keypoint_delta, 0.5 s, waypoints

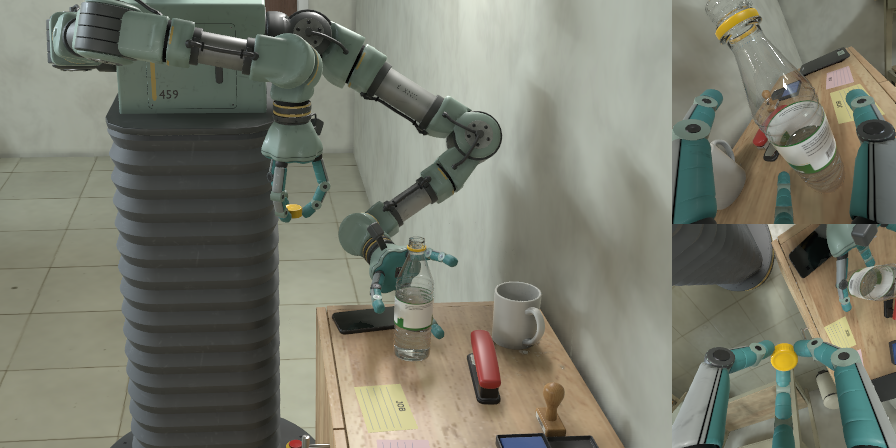R -63 555 1424, 0 100 0, 60 0 -80, 26, tips 0 -21 146, 18 11 145, -19 10 146. L 154 717 1428, 40 12 -91, -91 -5 -41, 142, tips 0 82 147, 71 -41 147, -71 -41 147. Camera 815, 0 38 93, 100 -1 0

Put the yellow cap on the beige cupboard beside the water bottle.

R506586500564498486538491507t501508497i490492495m509497497 L479495559495498500497494495t500499500i500500500m500500500
